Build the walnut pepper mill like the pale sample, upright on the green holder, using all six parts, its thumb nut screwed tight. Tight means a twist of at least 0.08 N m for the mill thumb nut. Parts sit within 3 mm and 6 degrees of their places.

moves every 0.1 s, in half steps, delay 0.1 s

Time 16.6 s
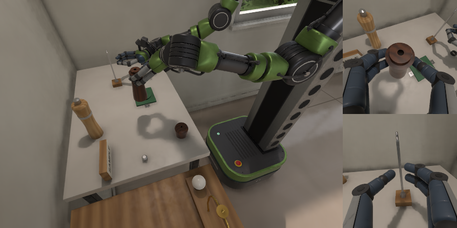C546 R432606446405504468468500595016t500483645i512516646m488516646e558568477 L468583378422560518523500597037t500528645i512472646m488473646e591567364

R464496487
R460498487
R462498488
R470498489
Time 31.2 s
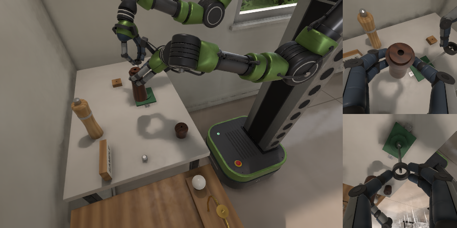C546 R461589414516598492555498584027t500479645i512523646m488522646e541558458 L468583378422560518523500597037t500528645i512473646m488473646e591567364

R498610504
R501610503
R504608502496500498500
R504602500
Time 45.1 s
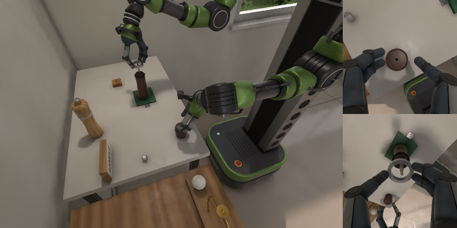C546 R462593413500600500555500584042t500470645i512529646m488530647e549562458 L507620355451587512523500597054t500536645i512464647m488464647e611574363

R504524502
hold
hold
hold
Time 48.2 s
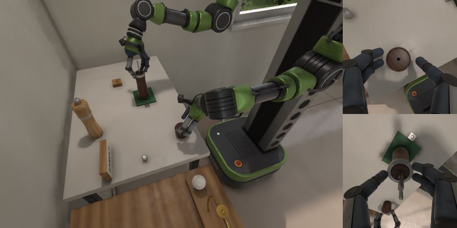C546 R461602414499600500555501584046t500468646i512531646m488531647e551563459 L507626354451587512523500597060t500539645i512462647m488462647e611574363

R502500501t500497500i500504500m500504500 L503542499
Rt500497500 L502526501
L502512501
L502504501
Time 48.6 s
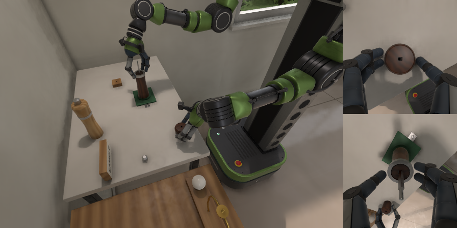C546 R461602414499600500555501584053t500465645i512534646m488535647e551563459 L507631354451587512523500597060t500539645i512462646m488462646e610574363

hold
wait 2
Lt500492500i500508500m500508500
Lt500498500i500501500m500501500
Lt500494500i500505500m500505500
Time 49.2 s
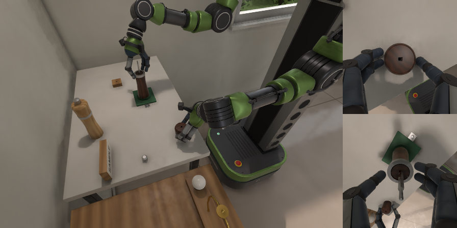C546 R461602414499600500555501584053t500464645i512535646m488535647e551564459 L507631354451587512523500597057t500538645i512463647m488463647e610574363

Lt500495500i500505500m500505500
Li500505500m500505500
Lt500501500i500501500m500505500
Lt500498500i500502500m500502500
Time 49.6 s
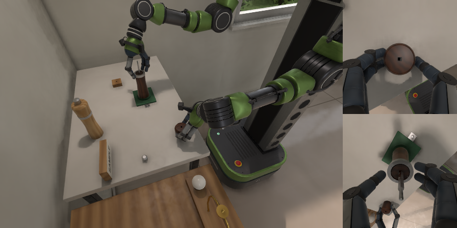C546 R461602414499600500555501584053t500464645i512535646m488535647e551564459 L507631354451587512523500597048t500533645i512467647m488469647e610574363

Lt500492499i500506499m500505499
Lt500486497i500510498m500508498
Lt500486497i500510498m500509498
R502488501 L501490503t500486497i500512498m500511498
R504472502501500503500 L500474504500498500500
R506446501506494511500 L493454516500496500500
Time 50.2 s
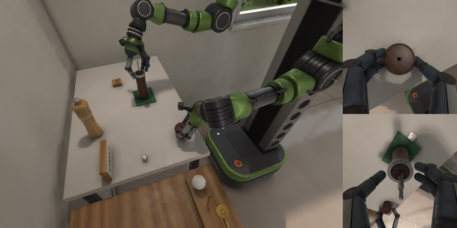C546 R461601414499600500555501584053t500464645i512535646m488535647e551563459 L507631354451587512523500597045t500531645i512468647m488469647e610574363

R513424501514486523500 L482438536500490500500
R521408502521478537500 L470428559500484500500
R524400504526474546500 L459422578500478500500
R527402512527470553500 L453418588500474500500
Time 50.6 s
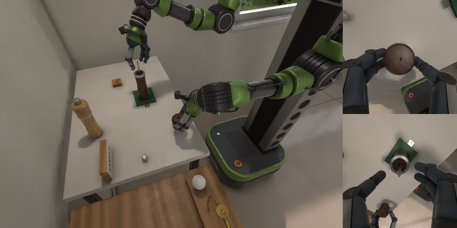C546 R463587414481598508546501589053t500464645i512535646m488535647e555566458 L503620362451587507515500599045t500531645i512468647m488469647e611574365

R527408527526470555500 L449414596501472503500
R529422554523470558500 L449414598501470503500
R529436583520470559500 L449414598502468501500
R530454611517470560500 L449414596502468501500
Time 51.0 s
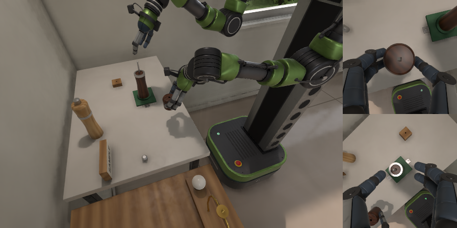C546 R467573421448584514529501596053t500464645i512535646m488535647e567571462 L494606377451587499498500600045t500531645i512468647m488469647e607573368

R531474634516470559500 L450412596502470501500
R534500633514470558500 L450414596499472502500
R538526613509470559500 L450414596499476502500
R539548580506472557500 L452420590499480502500
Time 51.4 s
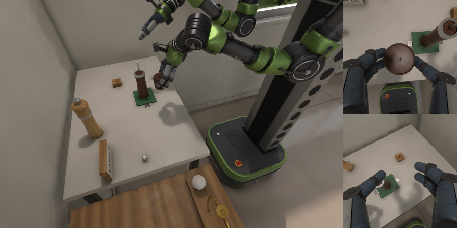C546 R470570440424565509513501599054t500464645i512535646m488535647e584575472 L486594391451587491483500599045t500531645i512468647m488469647e600571372

R539560552503474554500 L458426582502484501500
R537568529503478549500 L463434569502488501500
R536572513501480544500 L468444558502490501500
R534572502499482541500 L477460542
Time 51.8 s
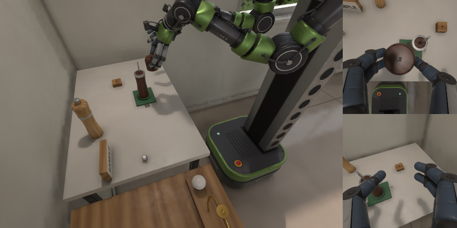C546 R476579448408539497497500600054t500464645i512535646m488535647e609575477 L479582404452587487474500597045t500531645i512468647m488469647e590567378

R533572495498482539500 L487476525
R531572489497482538500
R531570485496484535500
R525554487496488529500
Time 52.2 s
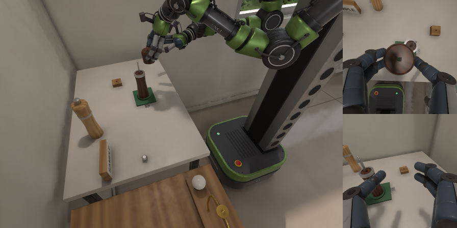C546 R481593446403516485485500599054t500464645i512535646m488535647e619573476 L476578408452587486472500596045t500531645i512468647m488469647e585564381

R517532492
hold
R503502497
hold
